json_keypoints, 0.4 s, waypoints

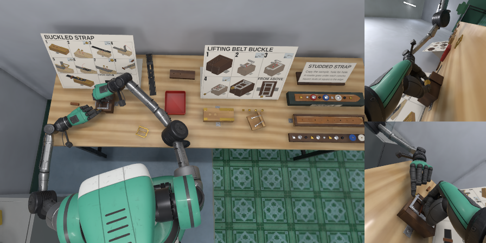R 601 136 65, -1 25 -97, -3 97 25, 0, tips 21 44 80, 17 51 125, 6 43 74, -10 40 66, -22 39 60. L 559 166 51, 51 -64 -58, 13 72 -68, 4, tips 15 -33 124, 16 -60 126, 6 -44 65, -10 -41 58, -21 -40 52. Base. Camera 121 -187 1149, 28 -5 -96, -16 -99 1
{"right": {"points": [601.9, 105.7, 180.6, 601.2, 126.6, 62.1, 600.6, 145.9, 67.1], "thumb": [20.7, 44.2, 80.1], "index": [16.7, 50.8, 125.3], "middle": [6.1, 43.4, 74.4], "ring": [-9.5, 40.4, 66.4], "little": [-22.2, 38.8, 59.8]}, "left": {"points": [498.2, 242.5, 120.6, 560.4, 174.8, 42.6, 557.4, 157.6, 58.8], "thumb": [14.8, -33.2, 124.0], "index": [16.0, -59.7, 125.6], "middle": [6.4, -44.4, 64.9], "ring": [-9.7, -40.9, 57.7], "little": [-21.3, -39.9, 52.4]}, "base": [0.0, 0.0, 0.000]}

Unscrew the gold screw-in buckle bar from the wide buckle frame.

{"right": {"points": [603.1, 105.4, 179.0, 602.4, 126.0, 60.4, 601.9, 145.3, 65.4], "thumb": [20.7, 44.3, 80.0], "index": [15.9, 53.5, 124.9], "middle": [6.1, 43.1, 75.2], "ring": [-9.5, 40.4, 66.3], "little": [-21.7, 38.1, 60.2]}, "left": {"points": [501.1, 253.1, 108.0, 561.5, 173.9, 40.2, 559.1, 160.8, 56.7], "thumb": [16.2, -34.0, 124.0], "index": [16.0, -56.2, 124.6], "middle": [6.5, -43.8, 68.1], "ring": [-9.6, -42.1, 59.5], "little": [-21.5, -39.9, 54.9]}, "base": [-0.1, 0.0, 0.000]}
